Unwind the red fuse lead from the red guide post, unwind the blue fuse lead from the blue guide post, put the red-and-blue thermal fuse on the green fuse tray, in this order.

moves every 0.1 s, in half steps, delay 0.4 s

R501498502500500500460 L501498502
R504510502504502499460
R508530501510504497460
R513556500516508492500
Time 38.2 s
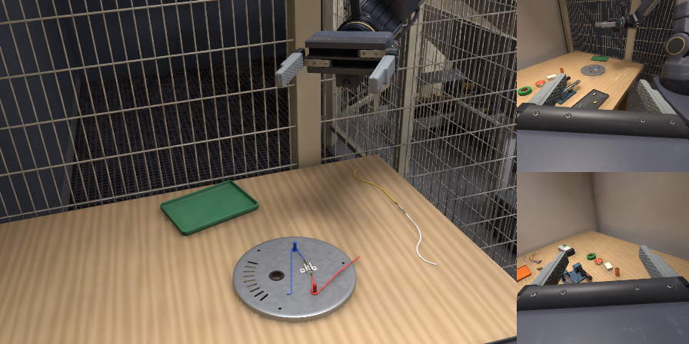C528 R516550403458507410410504543110e592487454 L619560313428507569569508572110e703508319

R514584499525510487460
R516602497531512485460
R519610498533514483460
R516608497533514483460
R515612496533514480467
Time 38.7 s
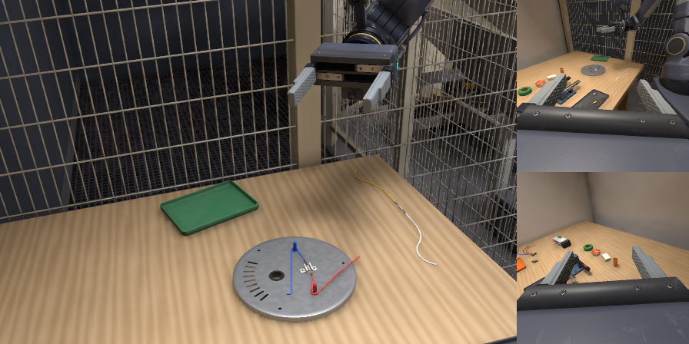C528 R518562403454520413412503548074e592487454 L618560313428507569569508572110e703508319

R511610494532514479500
R509612492532514479500
R505602491529512481500
R501586489524512482500
R497564490517508486500
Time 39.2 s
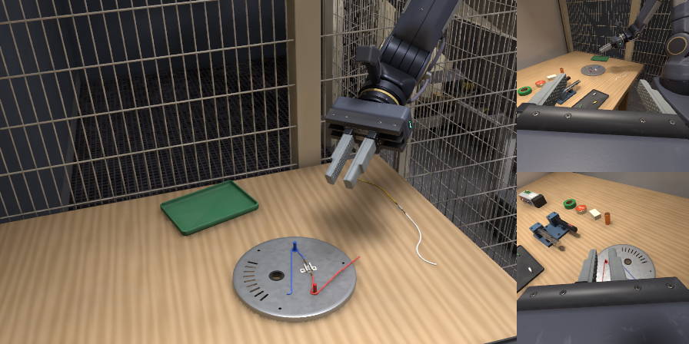C528 R521588402450548428418502558012e586490454 L618560313428507569569508572110e703508319

R497544490508504494500
R496522495
R499508498
hold
hold
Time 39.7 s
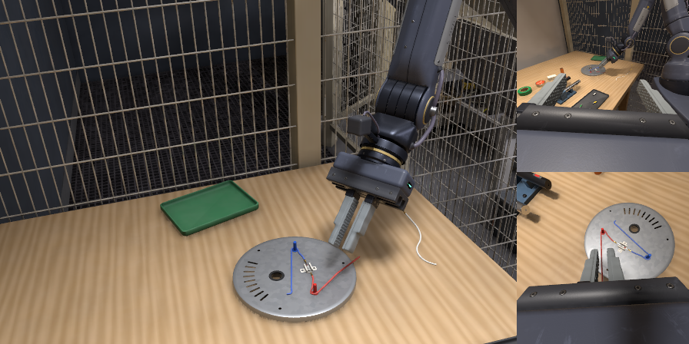C528 R521613398453569445424500565012e568498450 L618560313428507569569508572110e703508319

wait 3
R503496503
hold
R501496502
hold
hold
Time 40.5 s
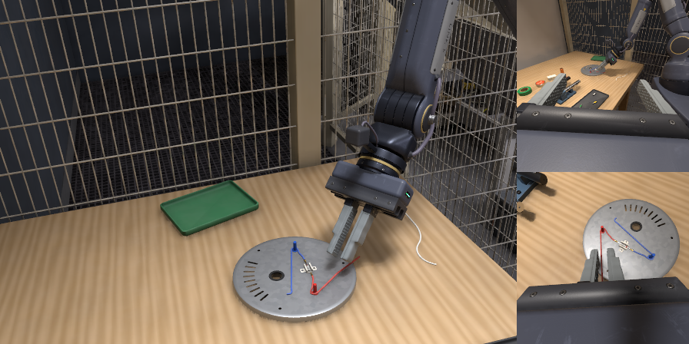C528 R521614398453569445424500566012e567499449 L618560313428507569569508572110e703508319

R498510491500504500500
R496522483500508500500
R497530484500508500500e465524480
R499532496
R501526502
R503522503
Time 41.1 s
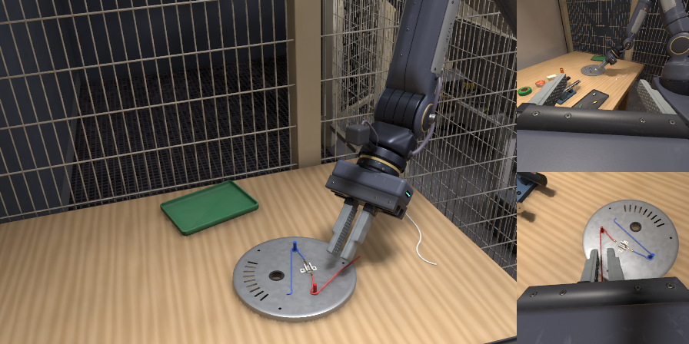C528 R521614397452569446425500566012e567500448 L619560314428507569569508572110e703508319

hold
hold
hold
hold
hold
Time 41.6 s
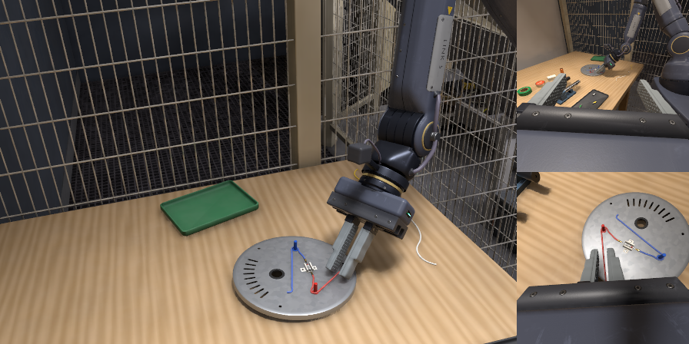C528 R520619395449567447428499569012e560504445 L619560314428507569569508572110e703508319

hold
R503516503
R503510503
R504504502
R504498502
R504496502
hold
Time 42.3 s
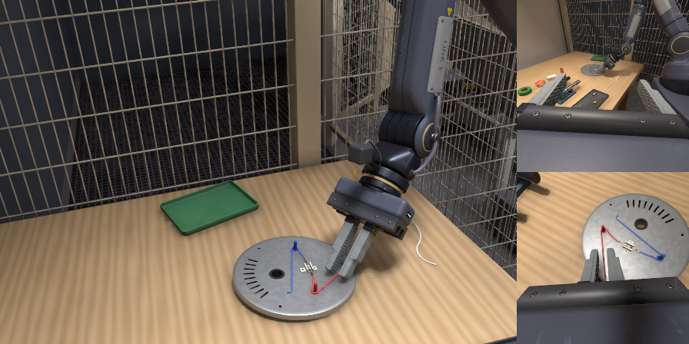C528 R520619395449567447428499569012e560504445 L619560313428507569569508572110e703508319

R501498502
hold
hold
hold
hold
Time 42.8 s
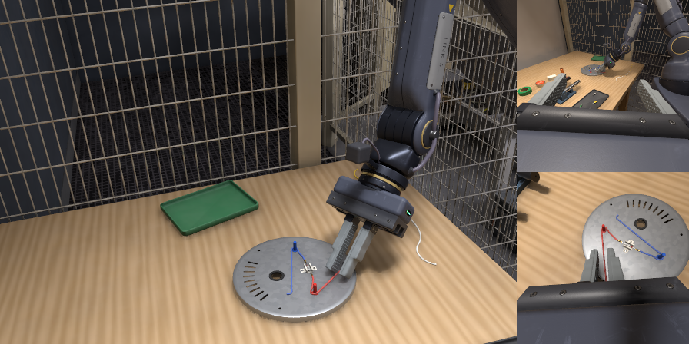C528 R520619395450569448428500569012e562503445 L618560313428507569569508572110e703508319

R501500502500500500487
hold
hold
hold
hold
hold
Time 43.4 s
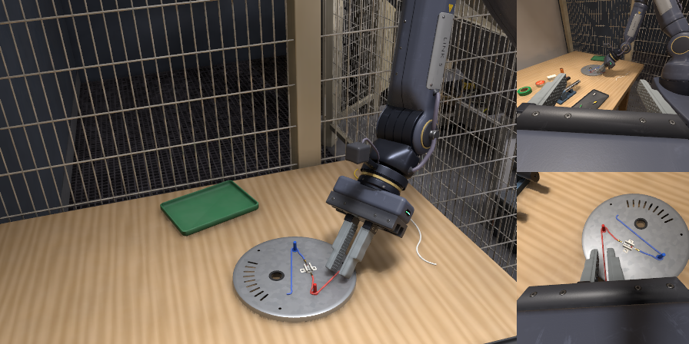C528 R520619395450569448428500569012e562503445 L618560313428507569569508572110e703508319

hold
hold
hold
hold
R501502502
hold
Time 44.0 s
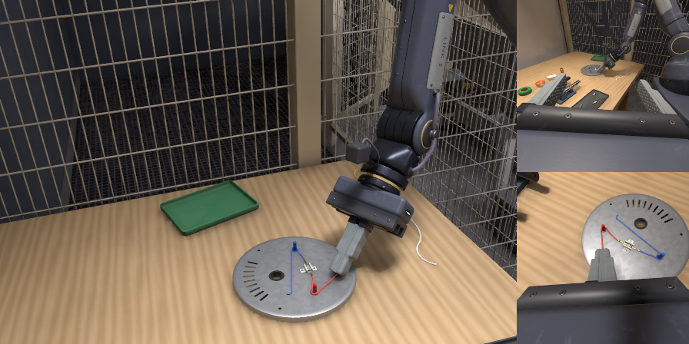C528 R520619395450569448428500569000e562503445 L618560313428507569569508572110e703508319

hold
hold
hold
hold
R505484496502504499500
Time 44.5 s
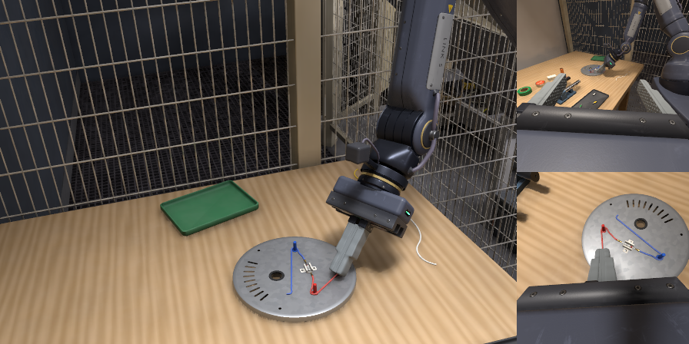C528 R520619395450569448428500569000e561503445 L618560313428507569569508572110e703508319

R508468494502510499500
R515454493500516500500
R519454498500522500500e552460472
R524472506500522500500e544468453
R526492515500518500500e530480442
R523502522500516500500e522488435
R522504521500516500500e520494424
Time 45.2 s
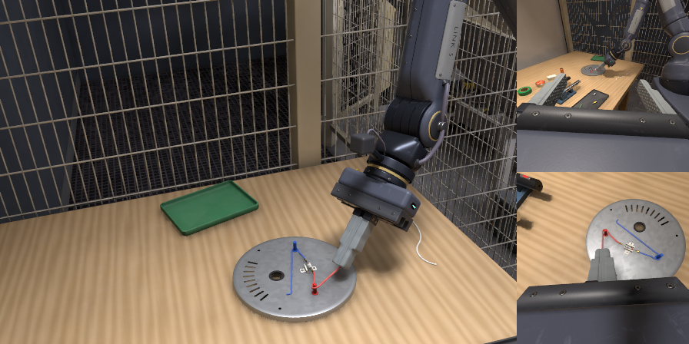C528 R521613394447570451432500574000e567499444 L618560313428507569569508572110e703508319

R522520521500520500500e513510380
R518534519501524502513e511534338
R510532512501516502500e503542365
R504524507e492536424
R502514506e490522469
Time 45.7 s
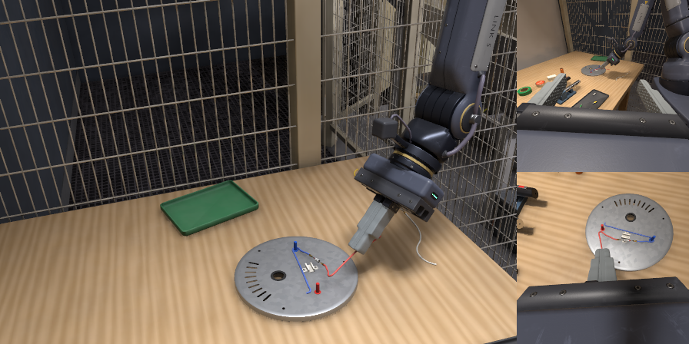C528 R527611398440570461446501584000e576493429 L618560313428507569569508572110e703508319

Re497510490
hold
hold
hold
L501500502
